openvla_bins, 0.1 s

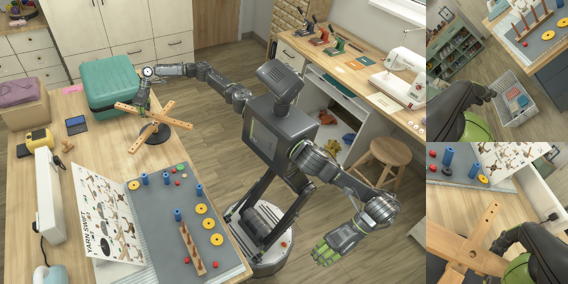R -364 -157 1552, 0 69 73, -38 67 -64, 27, tips 16 25 124, 26 66 125, 12 67 125, -10 43 56, -22 42 51. L 390 358 964, 0 69 72, 92 -29 28, 96, tips 15 12 123, 21 -106 124, 4 -106 125, -13 -107 122, -28 -104 102. Base. Camera 1150, 0 -69 -72

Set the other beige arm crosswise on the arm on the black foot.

128 130 131 127 136 128 32 128 128 128 128 128 128 128 128 128 128 128 128 128 128 128 128 128 128 128 128 128 255 128 128 128 128 128 128 128 128 128 128 128 128 128 128 128 128 128 128
